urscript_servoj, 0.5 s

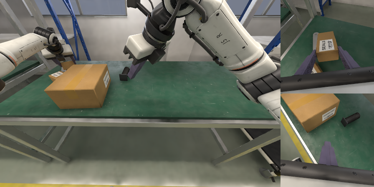R joints 90 17 -56 101 -102 96 32, 478 39 168, 36 41 -84, 74 -67 0, 0. L joints 98 33 -96 31 -109 58 36, 769 512 84, 59 36 -72, 52 -85 -1, 73. Torso joints 183. Camera 154 1 359, 75 1 -67, 1 -100 0
servoj([1.5733, 0.2910, -0.9785, 1.7711, -1.7868, 1.6760, 0.5610]) # right
rq_move(255) # right
servoj([1.7134, 0.5681, -1.6775, 0.5481, -1.9069, 1.0117, 0.6263]) # left
rq_move(109) # left
set_torso([0.183])

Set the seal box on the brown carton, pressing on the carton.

servoj([1.5734, 0.2922, -0.9781, 1.7734, -1.7866, 1.6767, 0.5623]) # right
servoj([1.7319, 0.5717, -1.6756, 0.5548, -1.9062, 1.0297, 0.6206]) # left
rq_move(127) # left
